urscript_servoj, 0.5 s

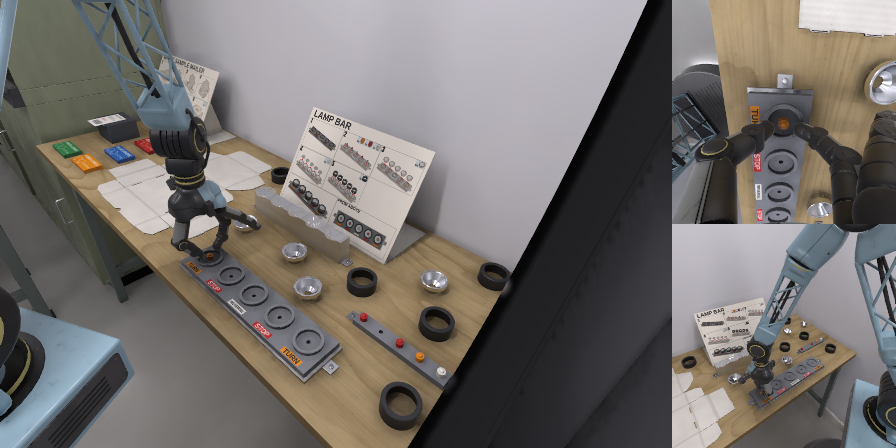R joints 4 26 6 133 -12 20 38, 534 7 910, 4 -2 -100, 90 -43 4, 26, tips 0 -26 176, 30 119 162, 0 23 178, -30 122 159. Torso joints 527. Camera -55 -470 1487, 79 22 -58, 30 -95 4
servoj([0.0696, 0.4471, 0.1102, 2.3189, -0.2049, 0.3474, 0.6691])
rq_move(212)
set_thumb([0.000, -0.026, 0.176])
set_index([0.030, 0.119, 0.162])
set_middle([0.000, 0.023, 0.178])
set_ring([-0.030, 0.122, 0.159])
set_torso([0.527])

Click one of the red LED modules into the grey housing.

servoj([0.1037, 0.4014, 0.1299, 2.3173, -0.1877, 0.3945, 0.6353])
rq_move(210)
set_index([0.030, 0.125, 0.157])
set_middle([0.000, 0.024, 0.178])
set_ring([-0.030, 0.125, 0.156])
